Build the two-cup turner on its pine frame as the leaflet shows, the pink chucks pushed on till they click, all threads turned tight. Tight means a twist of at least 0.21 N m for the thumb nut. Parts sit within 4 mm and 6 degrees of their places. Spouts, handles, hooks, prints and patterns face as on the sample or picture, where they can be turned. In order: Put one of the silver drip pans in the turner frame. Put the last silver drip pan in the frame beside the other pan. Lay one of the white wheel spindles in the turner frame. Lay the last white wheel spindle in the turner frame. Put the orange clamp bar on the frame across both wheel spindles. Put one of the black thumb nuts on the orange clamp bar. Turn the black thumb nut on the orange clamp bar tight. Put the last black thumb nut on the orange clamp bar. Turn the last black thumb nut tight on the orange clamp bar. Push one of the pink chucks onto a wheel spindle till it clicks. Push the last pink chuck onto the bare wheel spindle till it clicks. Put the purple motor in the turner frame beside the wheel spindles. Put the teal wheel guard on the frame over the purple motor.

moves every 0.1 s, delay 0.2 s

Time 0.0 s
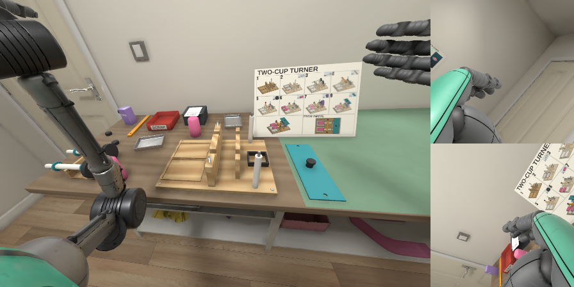C536 R555502300409485539536520591096t515488623i521606624m504606625r487607622l472604602e604581222 L406478330460487591582539542096t515512623i521394624m504394625r487393622l472396602e435580297 E521523

hold
R500497499e503495496 L499497499e509498500
R499490498e508483488 L499490498e523493499
R499481497501500500500e510471481 L499481496501500500500e533484495
R499474496e510463479 L499475496e535477492
R499470497e509460483 L499471497e533471492
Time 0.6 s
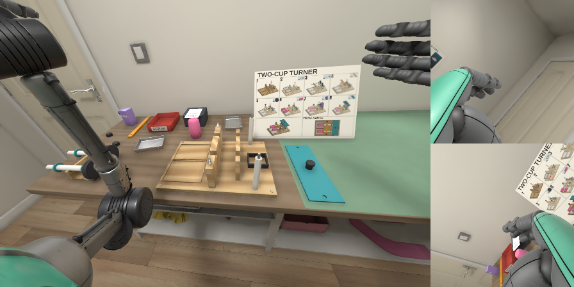C536 R555502300409485539536520591096t515488623i521606624m504606625r487607622l472604602e606581221 L406478330460487591582539542096t515512623i521394624m504394625r487393622l472396602e439581298 E521523

R500473499e506463486 L500473499e527472491
R500478501e503468487 L500478501e520475489
R500481501e501472487 L500481502e516479488
R500480501e501471489 L500480501e516477488
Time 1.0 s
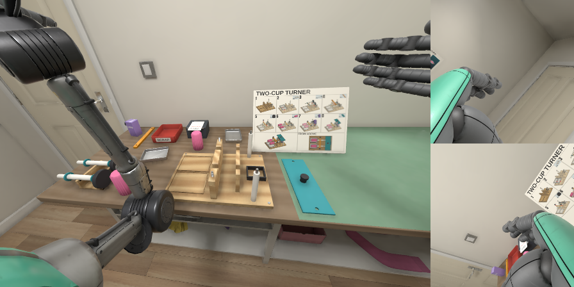C533 R557502305409485539537519591096t515488623i521606624m504606625r487607622l472604602e611578220 L408479335460486591582539542096t515512623i521394624m504394625r487393622l472396602e455582301 E521523

R501479501e501470489 L500479500e516476488
R501480501e501470489 L501480501e516476488
R501481501e502471489 L501481502e518476488
R501485502499500500500e502472488 L501484503499500500500e519478486
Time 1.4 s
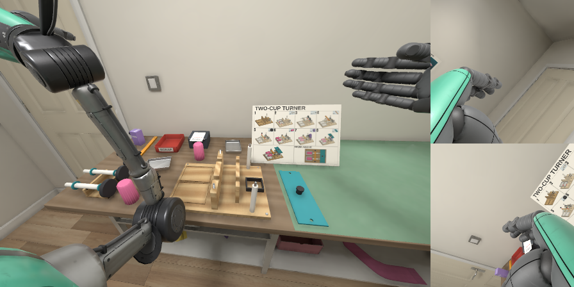C531 R559505310409485540537519591096t515488623i521606624m504606625r487607622l472604602e613576219 L410481340461486591582539542096t515512623i521394624m504394625r487393622l472396602e463583301 E521523

R500492502e501477487 L501491503e518483485
Re502487490 Le514492489
R500501501 L500501501
hold
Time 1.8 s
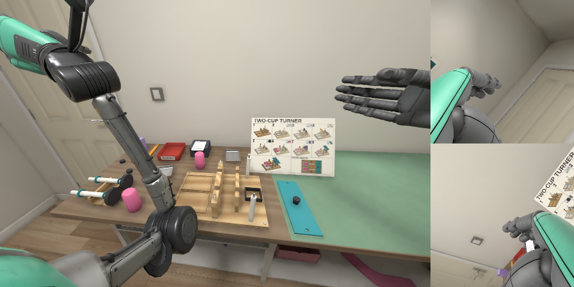C529 R561509314409485540537520591096t515488623i521606624m504606625r487607622l472604602e615575218 L412485345461487591582539541096t515512623i521394624m504394625r487393622l472396602e472584299 E521523

hold
hold
E494507
E474528
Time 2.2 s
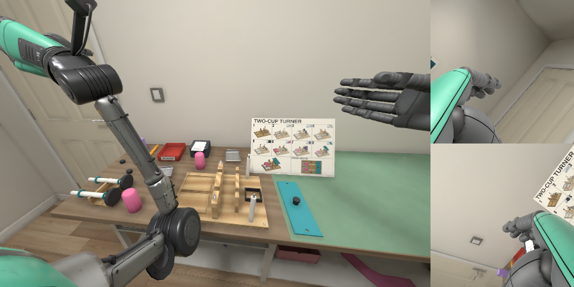C529 R561509314410485540537520591096t515488623i521606624m504606625r487607622l472604602e616574217 L412485345461487591582539541096t515512623i521394624m504394625r487393622l472396602e474583298 E521523

E447557
E426580
E424584
E442564
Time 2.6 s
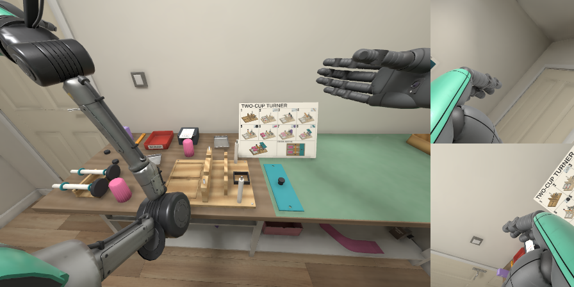C536 R550506321405485529526520595096t515488623i521606624m504606625r487607622l472604602e616571231 L398482335450487586577539551096t515512623i521394624m504394625r487393622l472396602e465580295 E514530

hold
hold
hold
hold
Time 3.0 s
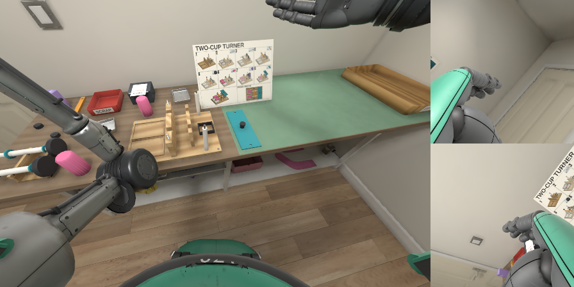C551 R527501333401485506503520598096t515488623i521606624m504606625r487607622l472604602e612565261 L376477311432487572563539567096t515512623i521394624m504394625r487393622l472396602e450574288 E501545

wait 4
Li501500500r500513502l500503502
Li502500500m501500500r501546492l502524507
Lm502500500r502562468l506556494
Li502500500r502552450l507562466
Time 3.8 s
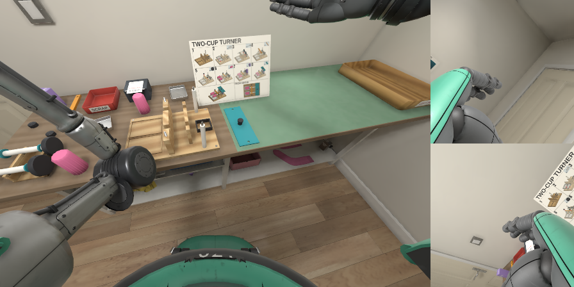C552 R526500334401485505502520598096t515488623i521606624m504606625r487607622l472604602e611565262 L375476310431487571562539568096t515512623i522394624m504394625r488400623l472397603e450574288 E500546

Lr501522455l504540454
Lr501505476l502512463
Ll501500486
Lr501500498
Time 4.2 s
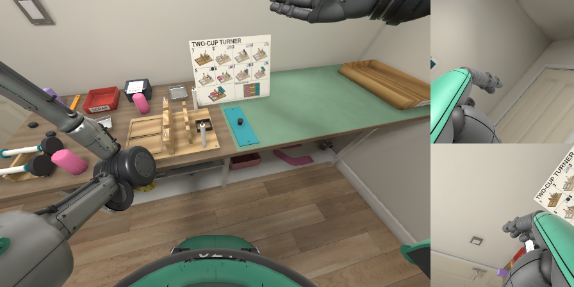C552 R526500334401485505502520598096t515488623i521606624m504606625r487607622l472604602e611565262 L375476310431486571562539568096t515512623i524395624m506394625r489460573l478462570e450574288 E500546

Lr500500498l501500498
R500498498499499501500 Lr500500498
R499496496498497503500e501499499 Lr500500498
R498493493497496506500e502498498 Lr500500498
R497491491495494508500e503497498 Ll500499499
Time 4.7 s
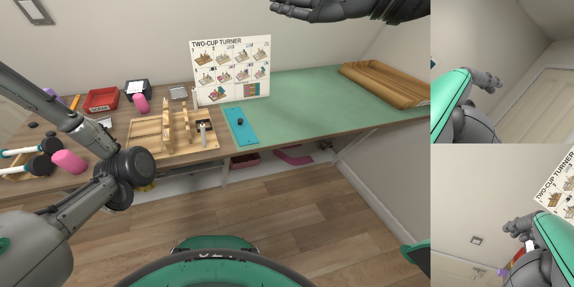C552 R526500333401485505502520598096t515488623i521606624m504606625r487607622l472604602e611565262 L375476310431487571562539568096t515512623i524395624m506394625r490460568l479462561e450574288 E500546

R498488489493493510500e503497498
R498485487492491512500e504496497
R499483486491490515500e505495496
R501481485489488516500e505495496
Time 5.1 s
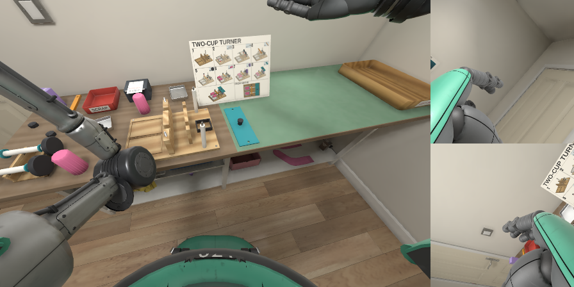C552 R525496330403474499492526596096t515488623i521606624m504606625r487607622l472604602e612564261 L375476310431487571562539568096t515512623i524395624m506394625r490460567l479461560e450574288 E500546

R503478485487487518500e505495496
R506474485485487520500e505494496
R508473486483486522500e506493495
R511472488481486523500e506493495
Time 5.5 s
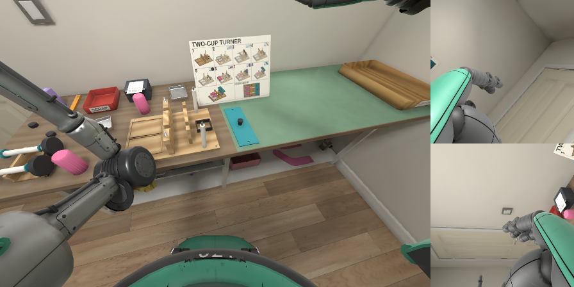C552 R525488324413452490470536588096t515488623i521606624m504606625r487607622l472604602e614561260 L375476310431486571562539568096t515512623i524395624m506394625r490460566l479461560e450574288 E500546

R514471492479485524500e506492495
R518472495477485525500e506492494
R521473499475485526500e506492493
R522475504473485526500e506492494
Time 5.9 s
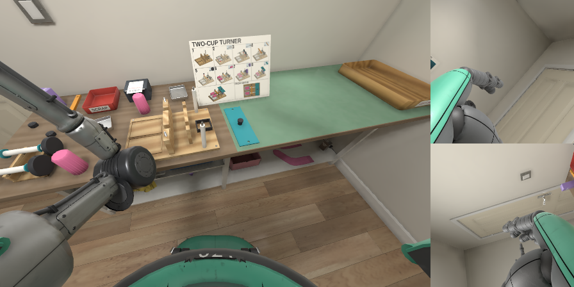C552 R531475319435424491441543568096t515488623i521606624m504606625r487607622l472604602e617558258 L375476310431486571562539568096t515512623i524395624m506394625r490460566l479461560e450574288 E500546

R523478509471485527500e506491494
R525483513470485527500e506491493
R526488517469486527500e506491492
R527494523467487527500e505491493
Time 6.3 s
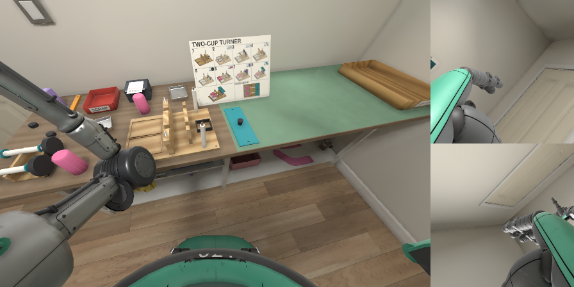C552 R541464321467407514414535538096t515488623i521606624m504606625r487607622l472604602e620554255 L375476310431486571562539568096t515512623i524395624m506394625r490460566l479461560e450574288 E500546

R528501528465488528500
R531510532462490530500
R534521536460494531500e504497491
R538534539457497531500e502501493
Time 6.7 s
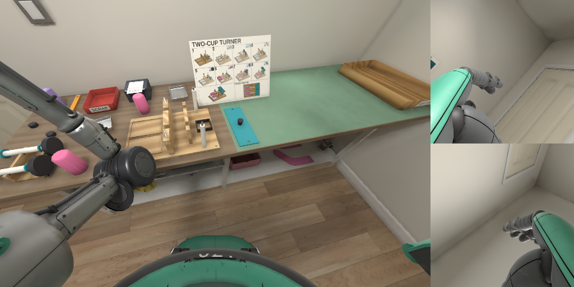C552 R554462332497415553401509509096t515488623i521606624m504606625r487607622l472604602e622550252 L375476310431486571562539568096t515512623i524395624m506394625r490460566l479461560e450574288 E500546

R540549539454499530500e501505493
R539562534453502529500e500508493
R535570524454503526500e499510493
R529572512457504523500e499511492
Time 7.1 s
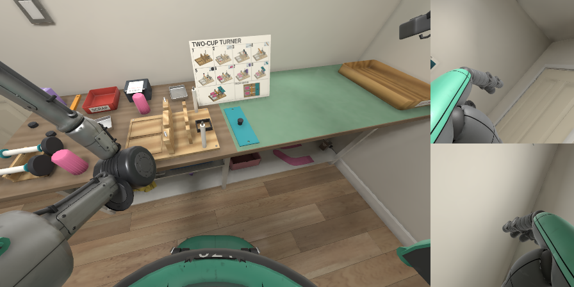C552 R570477349521465591405470510096t515488623i521606624m504606625r487607622l472604602e623550248 L375476310431487571562539568096t515512623i524395624m506394625r490460566l479461560e450574288 E500546

R524570502459503520500e499510492
R519565494462503517500e499509493
R514560487465502515500e499508493
R510554481468501513500e500507492
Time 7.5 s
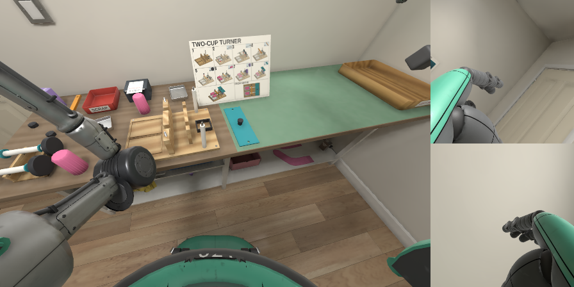C552 R583509355526532591420454539096t515488623i521606624m504606625r487607622l472604602e623554245 L375476310431486571562539568096t515512623i524395624m506394625r490460566l479461560e450574288 E500546

R507545478472500511500e500505492
R505538478475500509500e500504493
R503530479479499507500
R502524480482499505500
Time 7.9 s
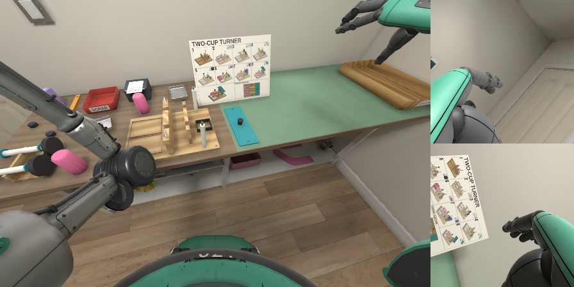C552 R587533347516573566429462559096t515488623i521606624m504606625r487607622l472604602e622558242 L375476310431487571562539568096t515512623i524395624m506394625r490460566l479461560e450574288 E500546

R501518483486499504500
R501512488490499503500 L500500500
R500507493494499502500
R500503496497500501500
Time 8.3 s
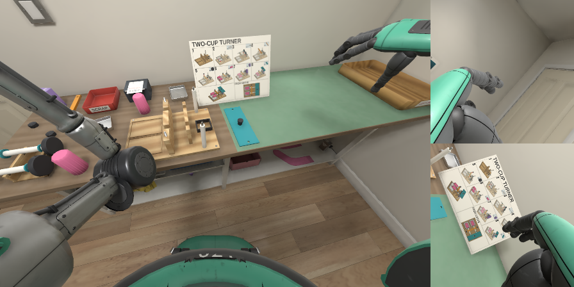C552 R587544338509589546431472567096t515488623i521606624m504606625r487607622l472604602e622559240 L375476310431486571562539568096t515512623i524395624m506394625r490460566l479461560e450574288 E500546

hold
hold
hold
hold
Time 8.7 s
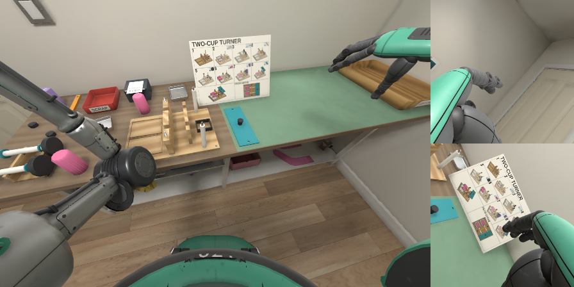C552 R587546336507591541431475568096t515488623i521606624m504606625r487607622l472604602e622560239 L375476310431486571562539568096t515512623i524395624m506394625r490460566l479461560e450574288 E500546

L499500500
L497500500499499501500
L494500499497499501500e489503499
L491500499496499502500e483504498
L489500498495499503500e479505497
L487500498493499503500e476505496
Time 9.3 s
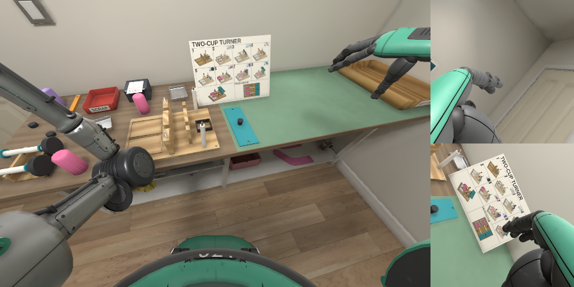C552 R587546336507591541431475568096t515488623i521606624m504606625r487607622l472604602e622560239 L374476310431487571561541568096t515512623i524395624m506394625r490460566l479461560e448575288 E500546

L485499497492498504500e470505494
L483498496491498505500e466505491
L482497494490498506500e462505489
L482494492488498507500e458503487
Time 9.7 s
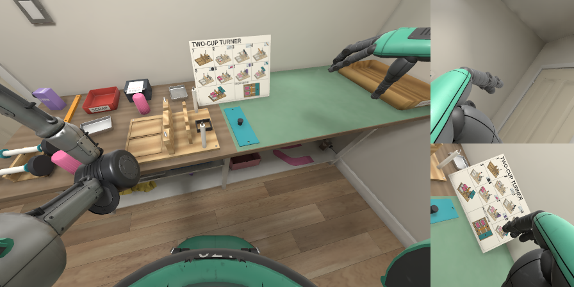C552 R587546336507591541431475568096t515488623i521606624m504606625r487607622l472604602e622560239 L369477309430490570558549565096t515512623i524395624m506394625r490460566l479461560e438577286 E500546

L482492491487498508500e455500484
L483489490486497509500e453497480
L485486488485497509500e452494476
L488483486484497510500e451490473
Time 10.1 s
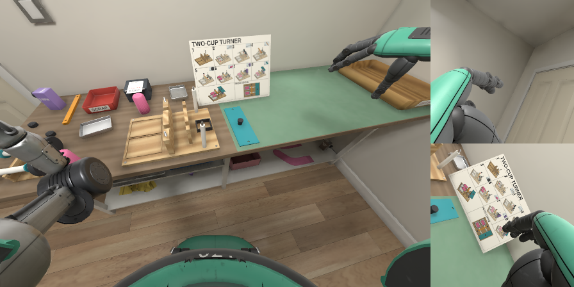C552 R587546336507591541431475568096t515488623i521606624m504606625r487607622l472604602e622560239 L361475306428495569551565557096t515512623i524395624m506394625r490460566l479461560e421578281 E500546

L491480486482498512500e451486470
L494481490481502512500e455484469
L497488498483508509500e466486473
L500497505486514506500e480491481
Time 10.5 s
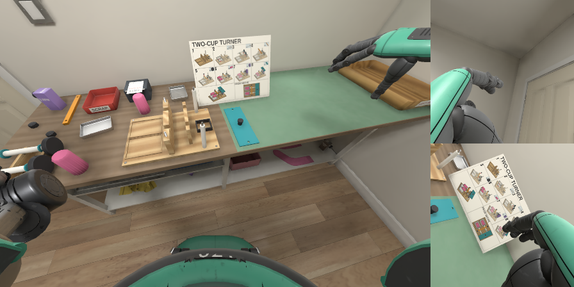C552 R587546336507591541431475568096t515488623i521606624m504606625r487607622l472604602e622560239 L356469301426500567538583541096t515512623i524395624m506394625r490460566l479461560e401574270 E500546

L503504510488518504500e489497487
L508507513488520504500e493499489
L514511518486521506500e492500485
L524517527481521511500e488500478
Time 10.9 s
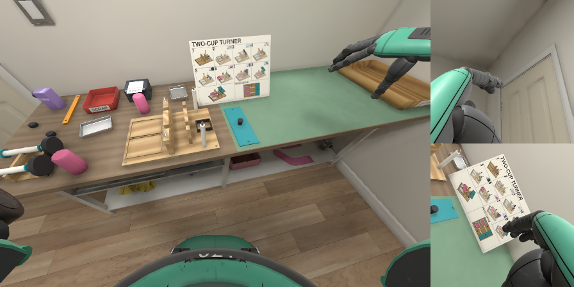C552 R587546336507591541431475568096t515488623i521606624m504606625r487607622l472604602e622560239 L356467303437509577533593516096t515512623i524395624m506394625r490460566l479461560e391570261 E500546

R500500500 L534528541474520517500e483498468
L541542552468520521500e480492462
L544553553465521522500e480486461
L545560546466522520500e481481464
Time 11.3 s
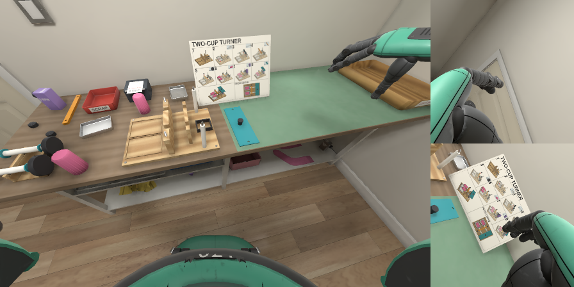C552 R587546336507591541431475568096t515488623i521606624m504606625r487607622l472604602e622560239 L366475314458524588519597482096t515512623i524395624m506394625r490460566l479461560e386569253 E500546

L544563537468522517500e483478469
L542564529470522514500e485475475
L539562521473521512500e488475480
L536559514475520510500e490476485
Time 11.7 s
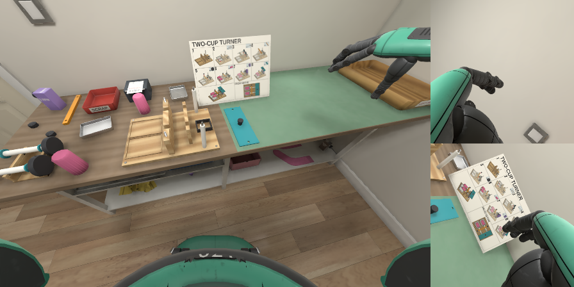C552 R587546336507591541431475568096t515488623i521606624m504606625r487607622l472604602e622560239 L384499333472554579481578440096t515512623i524395624m506394625r490460566l479461560e378563238 E500546

L533555508477519507500e492478490
L530550503480518505500e493478492
L526544500483516503500e495481495
L522537498485514502500e496483497
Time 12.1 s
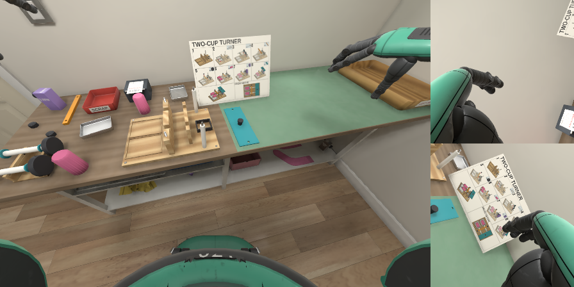C552 R587546336507591541431475568096t515488623i521606624m504606625r487607622l472604602e622560239 L399524338482577562452548426096t515512623i524395624m506394625r490460566l479461560e374553231 E500546

L518530496488511501500e497484498
L515525496490509500500
L511518496493507500500
L507510498495504500500
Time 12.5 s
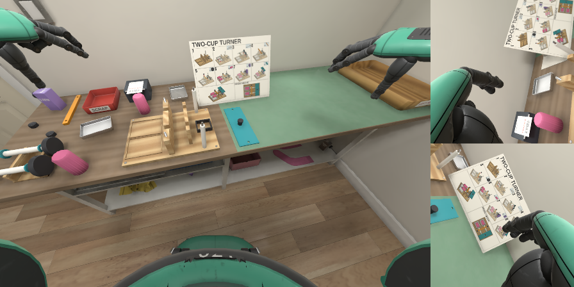C552 R587546336507591541431475568096t515488623i521606624m504606625r487607622l472604602e622560239 L409541337490588547436531429096t515512623i524395624m506394625r490460566l479461560e372545230 E500546

L504505499497502500500
L501502499
hold
hold
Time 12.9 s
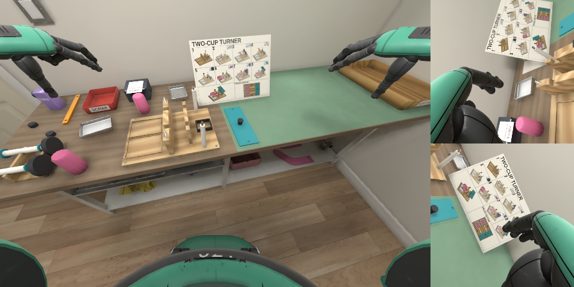C552 R587546336507591541431475568096t515488623i521606624m504606625r487607622l472604602e622559239 L412546336493591540432525432096t515512623i524395624m506394625r490460566l479461560e372543230 E500546

hold
B501501501
B505502503
B512505507
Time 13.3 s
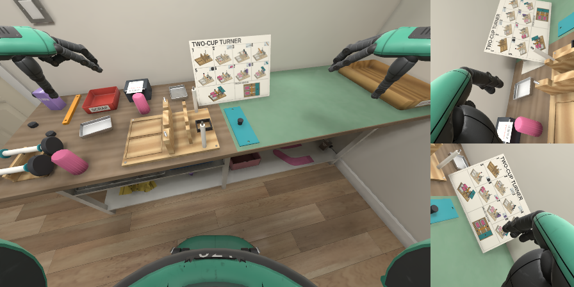C552 R587546336507591541431475568096t515488623i521606624m504606625r487607622l472604602e622559239 L412546335493591540431525432096t515512623i524395624m506394625r490460566l479461560e372543230 E500546

B519508511
B526512515
B532514518
B536516521
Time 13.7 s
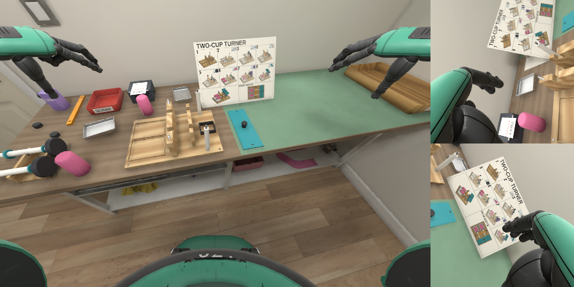C552 R587546336506591541431474568096t515488623i521606624m504606625r487607622l472604602e622560238 L412546335493591541431525432096t515512623i524395624m506394625r490460566l479461560e372543230 E500546

B539518523
B542519525
B544520526
B544520526
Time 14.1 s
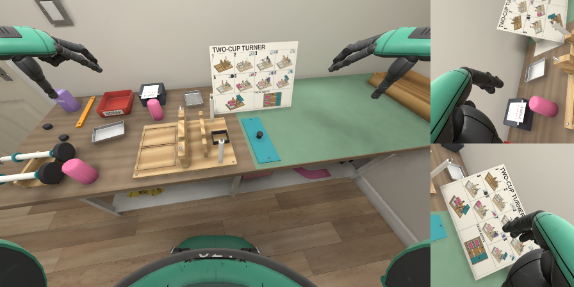C552 R587546336507591541431475568096t515488623i521606624m504606625r487607622l472604602e623559236 L412546335493591540431525432096t515512623i524395624m506394625r490460566l479461560e373543229 E500546

L500500501 B543520525
B541519524
B538518523
B534516521
